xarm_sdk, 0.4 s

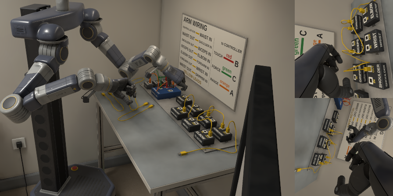R 460 -238 1053, 85 0 -53, 0 100 0, 23, tips 16 20 106, 16 74 107, 7 43 74, -10 40 66, -22 39 60. L 604 85 988, 18 46 -87, -93 36 0, 24, tips 17 -20 106, 17 -74 107, 6 -44 74, -10 -40 66, -21 -39 60. Base. Camera 765 -1393 1637, -19 88 -43, 97 23 3
right.set_servo_cartesian([459.6, -237.7, 1053.0, 179.5, 58.1, 179.6])
right.set_gripper_position(206)
right.move_thumb(16.4, 20.3, 106.4)
right.move_index(16.4, 73.8, 107.5)
right.move_middle(6.6, 43.3, 74.3)
right.move_ring(-10.1, 40.0, 65.9)
right.move_little(-21.8, 38.7, 59.9)
left.set_servo_cartesian([604.3, 85.0, 987.8, -179.9, 29.8, -111.3])
left.set_gripper_position(209)
left.move_thumb(16.6, -19.9, 105.9)
left.move_index(16.7, -73.5, 107.4)
left.move_middle(6.2, -43.6, 73.9)
left.move_ring(-9.7, -39.8, 65.9)
left.move_little(-21.0, -38.9, 59.5)
base.move(0.0, 0.0, 0.0)

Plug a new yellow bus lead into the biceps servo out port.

right.set_servo_cartesian([460.1, -238.3, 1052.6, 179.5, 58.1, 179.6])
right.set_gripper_position(209)
right.move_thumb(16.4, 20.3, 106.3)
right.move_index(16.2, 73.8, 107.5)
right.move_middle(6.6, 43.4, 73.7)
right.move_ring(-10.2, 40.0, 65.8)
right.move_little(-21.5, 38.8, 60.0)
left.set_servo_cartesian([605.0, 84.4, 987.5, -179.9, 29.8, -111.3])
left.set_gripper_position(211)
left.move_middle(6.2, -43.7, 73.7)
left.move_ring(-9.8, -39.8, 65.7)
left.move_little(-21.2, -39.3, 59.3)
base.move(-39.6, -39.9, 11.2)
